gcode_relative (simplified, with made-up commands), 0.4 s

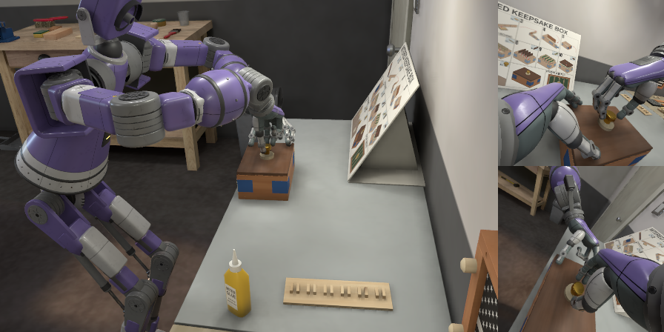R 514 -29 978, -1 0 -100, 19 98 0, 33, tips 15 23 124, 24 71 126, 6 71 126, -10 40 66. L 510 39 954, 7 -79 -61, -100 -4 -7, 89, tips 19 4 125, 23 -99 126, 9 -99 125, -10 -41 65. Base. Camera 740 -1145 1507, -21 86 -46, 98 21 -6

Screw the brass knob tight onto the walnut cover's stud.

T1 G91 G1 X-0.4 Y0.1 Z-0.5 A0.2 B0.0 C25.4 S19.1
T1 M100 (thumb) 0.0 5.2 0.0
T1 M100 (index) 0.1 -7.9 0.1
T1 M100 (middle) 0.0 -7.9 0.1
T2 G91 G1 X0.0 Y0.0 Z0.0 A0.0 B0.0 C0.0 S88.8
